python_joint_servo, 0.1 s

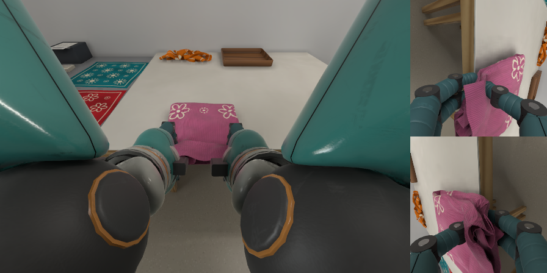R joints 98 17 -127 124 -155 89 152, 380 -52 818, 76 1 -65, -65 0 -76, 4, tips 0 -11 144, 12 10 146, -12 10 145. L joints 97 19 -126 125 -157 90 149, 383 66 819, 77 1 -64, 64 -2 77, 4, tips 0 12 143, 12 -9 145, -12 -10 145. Torso joints 488. Base. Head 0 45. Camera 189 0 1048, 71 0 -71, 0 -100 0
right.servo_j([1.716, 0.292, -2.213, 2.157, -2.710, 1.552, 2.655])
right.gripper.move(0.004)
right.move_thumb(0.000, -0.011, 0.144)
right.move_index(0.012, 0.010, 0.146)
right.move_middle(-0.012, 0.010, 0.145)
left.servo_j([1.687, 0.340, -2.207, 2.176, -2.739, 1.573, 2.604])
left.gripper.move(0.004)
left.move_thumb(0.000, 0.012, 0.143)
left.move_index(0.012, -0.009, 0.145)
left.move_middle(-0.012, -0.010, 0.145)
torso.move(0.488)
base.move(0.000, 0.000, 0.000)
head.move(0.002, 0.787)

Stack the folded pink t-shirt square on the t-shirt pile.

right.servo_j([1.742, 0.319, -2.192, 2.180, -2.685, 1.530, 2.636])
right.gripper.move(0.000)
right.move_thumb(0.000, 0.003, 0.137)
right.move_index(0.012, -0.003, 0.141)
right.move_middle(-0.012, -0.001, 0.141)
left.servo_j([1.713, 0.367, -2.187, 2.198, -2.713, 1.550, 2.584])
left.gripper.move(0.000)
left.move_thumb(0.000, -0.003, 0.136)
left.move_index(0.012, 0.002, 0.141)
left.move_middle(-0.012, 0.002, 0.140)
head.move(0.002, 0.785)
